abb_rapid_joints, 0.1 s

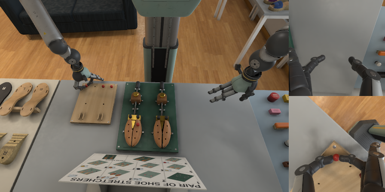R joints 67 89 -124 120 -37 -25 -27, 225 -435 -1, 0 0 -100, -71 71 0, 12, tips 0 -17 128, 23 91 138, 0 12 130, -23 97 134. L joints 101 66 -125 126 -67 -11 58, 373 324 138, 0 0 -100, -2 100 0, 62, tips 0 41 145, 23 -102 129, 0 -39 146, -23 -102 129. Torso joints 901. Base. Camera 814 -42 775, -57 -5 -82, -5 100 -2
T_ROB_R: MoveAbsJ [67.3,88.6,-124.4,119.7,-36.7,-25.2,-26.6], vmax, fine, tool0;
T_ROB_R: g_MoveTo 11.9;
T_ROB_R: Set_thumb [0.0,-17.3,128.0];
T_ROB_R: Set_index [23.0,91.1,138.5];
T_ROB_R: Set_middle [0.0,12.2,129.6];
T_ROB_R: Set_ring [-23.0,96.8,133.9];
T_ROB_L: MoveAbsJ [100.7,66.2,-125.0,126.4,-66.7,-11.0,57.7], vmax, fine, tool0;
T_ROB_L: g_MoveTo 61.9;
T_ROB_L: Set_thumb [0.0,40.6,144.9];
T_ROB_L: Set_index [23.0,-102.3,129.5];
T_ROB_L: Set_middle [0.0,-39.0,146.5];
T_ROB_L: Set_ring [-23.0,-102.2,129.5];
Set_torso [900.7];
Set_base [0.0,0.0,0.0];

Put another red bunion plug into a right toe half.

T_ROB_R: MoveAbsJ [68.0,90.0,-123.5,120.9,-38.5,-25.1,-26.4], vmax, fine, tool0;
T_ROB_R: g_MoveTo 0.0;
T_ROB_R: Set_thumb [0.0,-14.7,127.6];
T_ROB_R: Set_index [23.0,92.6,137.7];
T_ROB_R: Set_middle [0.0,8.0,128.1];
T_ROB_R: Set_ring [-23.0,89.8,138.9];
T_ROB_L: MoveAbsJ [100.7,66.3,-125.0,126.5,-66.7,-11.0,57.6], vmax, fine, tool0;
T_ROB_L: g_MoveTo 62.6;
T_ROB_L: Set_thumb [0.0,41.0,144.9];
T_ROB_L: Set_index [23.0,-102.5,129.4];
T_ROB_L: Set_middle [0.0,-39.2,146.5];
T_ROB_L: Set_ring [-23.0,-101.8,129.9];
